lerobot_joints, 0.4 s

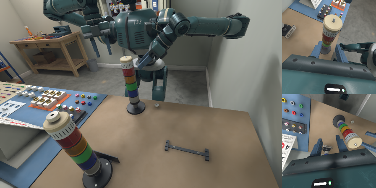R joints 122 20 -94 100 -63 86 -133, 393 -5 321, 9 9 -99, -54 84 2, 44. L joints 81 79 -68 129 -61 58 -29, 371 167 268, 19 -72 -67, -97 -25 0, 44. Torso joints 374. Base. Camera 856 391 500, -71 -37 -60, -37 92 -13
{"right_j1.pos": 122.2, "right_j2.pos": 19.8, "right_j3.pos": -93.9, "right_j4.pos": 100.1, "right_j5.pos": -63.4, "right_j6.pos": 85.9, "right_j7.pos": -132.8, "right_grip.pos": 40, "left_j1.pos": 80.8, "left_j2.pos": 78.7, "left_j3.pos": -67.5, "left_j4.pos": 128.7, "left_j5.pos": -61.3, "left_j6.pos": 58.3, "left_j7.pos": -29.1, "left_grip.pos": 40, "t1.pos": 374.4, "forward.pos": 0.0, "left.pos": 0.0, "turn_left.pos": 0.0}

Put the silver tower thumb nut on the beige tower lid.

{"right_j1.pos": 120.1, "right_j2.pos": 15.8, "right_j3.pos": -88.5, "right_j4.pos": 91.3, "right_j5.pos": -60.6, "right_j6.pos": 97.2, "right_j7.pos": -160.6, "right_grip.pos": 40, "left_j1.pos": 67.8, "left_j2.pos": 82.7, "left_j3.pos": -73.6, "left_j4.pos": 126.6, "left_j5.pos": -61.6, "left_j6.pos": 50.7, "left_j7.pos": -49.1, "left_grip.pos": 40, "t1.pos": 374.3, "forward.pos": -0.2, "left.pos": 0.0, "turn_left.pos": 0.0}
